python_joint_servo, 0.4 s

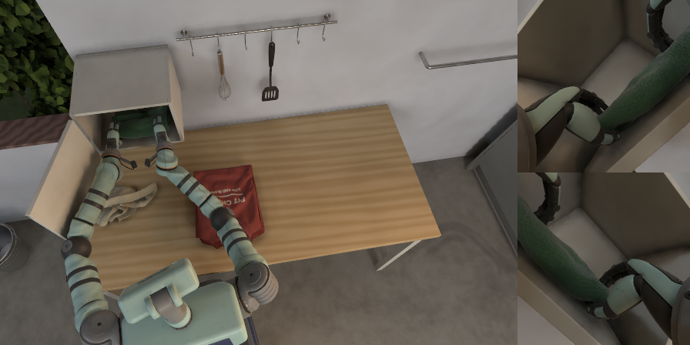R joints 71 4 -18 55 -25 -51 72, 781 -47 1153, 81 -8 -58, 58 -5 81, 40, tips 12 13 104, 18 66 105, 3 66 105. L joints 79 33 -55 56 164 28 -106, 804 111 1153, 80 -16 -58, -57 11 -81, 39, tips 12 -14 105, 18 -66 105, 3 -66 106. Torso joints 282. Base. Camera -126 -174 2335, 44 -14 -89, -30 -96 0
right.servo_j([1.246, 0.077, -0.307, 0.965, -0.430, -0.891, 1.257])
right.gripper.move(0.040)
right.move_thumb(0.012, 0.013, 0.104)
right.move_index(0.018, 0.066, 0.105)
right.move_middle(0.003, 0.066, 0.105)
left.servo_j([1.377, 0.581, -0.960, 0.983, 2.863, 0.490, -1.851])
left.gripper.move(0.039)
left.move_thumb(0.012, -0.014, 0.105)
left.move_index(0.018, -0.066, 0.105)
left.move_middle(0.003, -0.066, 0.106)
torso.move(0.282)
base.move(0.000, 0.000, 0.000)

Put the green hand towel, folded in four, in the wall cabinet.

right.servo_j([1.258, 0.078, -0.310, 0.931, -0.442, -0.873, 1.272])
left.servo_j([1.381, 0.563, -0.957, 0.945, 2.862, 0.466, -1.843])
left.gripper.move(0.040)
left.move_thumb(0.012, -0.013, 0.105)
left.move_index(0.017, -0.065, 0.106)
base.move(-0.086, 0.014, 0.000)
